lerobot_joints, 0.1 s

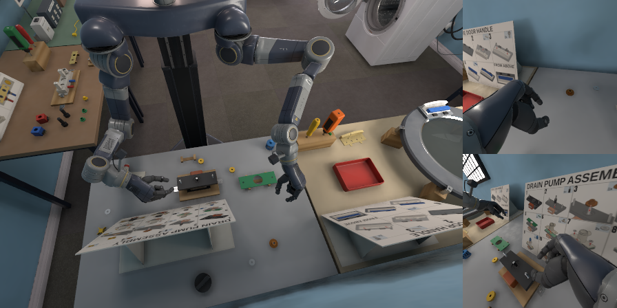R joints 43 23 -36 94 69 -87 2, 461 -105 127, -29 71 -65, 93 37 0, 14, tips 15 26 124, 15 67 125, 6 43 74, -10 40 66, -22 39 59. L joints 61 92 -112 94 47 -42 105, 584 308 125, 25 -32 -91, -79 -62 0, 16, tips 15 -25 125, 15 -68 126, 6 -44 75, -10 -40 66, -22 -39 59. Torso joints 582. Base. Camera 790 44 863, -49 13 -86, 21 98 3
{"right_j1.pos": 43.5, "right_j2.pos": 23.1, "right_j3.pos": -36.2, "right_j4.pos": 94.0, "right_j5.pos": 68.6, "right_j6.pos": -86.6, "right_j7.pos": 1.7, "right_grip.pos": 14, "right_thumb_x.pos": 14.8, "right_thumb_y.pos": 26.3, "right_thumb_z.pos": 124.2, "right_index_x.pos": 15.1, "right_index_y.pos": 67.1, "right_index_z.pos": 125.4, "right_middle_x.pos": 5.9, "right_middle_y.pos": 43.1, "right_middle_z.pos": 73.8, "right_ring_x.pos": -10.1, "right_ring_y.pos": 40.3, "right_ring_z.pos": 66.1, "right_little_x.pos": -21.6, "right_little_y.pos": 39.5, "right_little_z.pos": 59.1, "left_j1.pos": 61.2, "left_j2.pos": 92.3, "left_j3.pos": -111.7, "left_j4.pos": 94.4, "left_j5.pos": 47.3, "left_j6.pos": -42.1, "left_j7.pos": 105.3, "left_grip.pos": 16, "left_thumb_x.pos": 15.1, "left_thumb_y.pos": -25.0, "left_thumb_z.pos": 124.7, "left_index_x.pos": 15.1, "left_index_y.pos": -67.9, "left_index_z.pos": 125.8, "left_middle_x.pos": 6.5, "left_middle_y.pos": -43.6, "left_middle_z.pos": 74.6, "left_ring_x.pos": -9.9, "left_ring_y.pos": -40.1, "left_ring_z.pos": 65.8, "left_little_x.pos": -21.5, "left_little_y.pos": -39.1, "left_little_z.pos": 59.4, "t1.pos": 581.7, "forward.pos": 0.0, "left.pos": 0.0, "turn_left.pos": 0.0}

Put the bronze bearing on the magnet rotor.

{"right_j1.pos": 49.6, "right_j2.pos": 18.8, "right_j3.pos": -33.4, "right_j4.pos": 100.8, "right_j5.pos": 62.3, "right_j6.pos": -85.7, "right_j7.pos": 7.0, "right_grip.pos": 14, "right_thumb_x.pos": 14.6, "right_thumb_y.pos": 26.1, "right_thumb_z.pos": 124.2, "right_index_x.pos": 14.8, "right_index_y.pos": 67.0, "right_index_z.pos": 125.4, "right_middle_x.pos": 6.2, "right_middle_y.pos": 43.3, "right_middle_z.pos": 73.7, "right_ring_x.pos": -10.2, "right_ring_y.pos": 40.1, "right_ring_z.pos": 65.4, "right_little_x.pos": -21.0, "right_little_y.pos": 39.6, "right_little_z.pos": 58.6, "left_j1.pos": 53.2, "left_j2.pos": 83.4, "left_j3.pos": -109.8, "left_j4.pos": 85.6, "left_j5.pos": 36.7, "left_j6.pos": -47.7, "left_j7.pos": 118.3, "left_grip.pos": 16, "left_thumb_x.pos": 15.2, "left_thumb_y.pos": -25.6, "left_thumb_z.pos": 124.7, "left_index_x.pos": 15.0, "left_index_y.pos": -67.9, "left_index_z.pos": 125.8, "left_middle_x.pos": 6.4, "left_middle_y.pos": -43.6, "left_middle_z.pos": 74.6, "left_ring_x.pos": -9.9, "left_ring_y.pos": -40.2, "left_ring_z.pos": 66.4, "left_little_x.pos": -21.2, "left_little_y.pos": -39.1, "left_little_z.pos": 59.9, "t1.pos": 584.9, "forward.pos": 0.2, "left.pos": -0.2, "turn_left.pos": 0.0}
